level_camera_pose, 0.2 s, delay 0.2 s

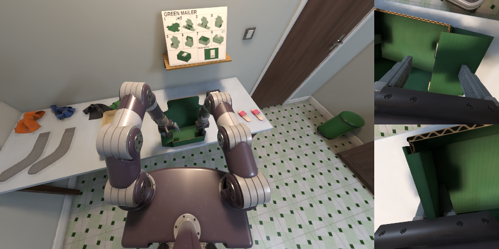R 108 852 489, 0 100 0, -97 0 -23, 13. L -112 772 432, 23 97 7, -94 24 -22, 94. Base. Head 0 57. Camera 1652, 0 84 54, 100 0 0
R527713372500600500403500477013 L472693358523597507406524478094 B500500500 E500500

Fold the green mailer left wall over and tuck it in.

R527713372500600500403500477007 L469687357529595512407531480054 E501500
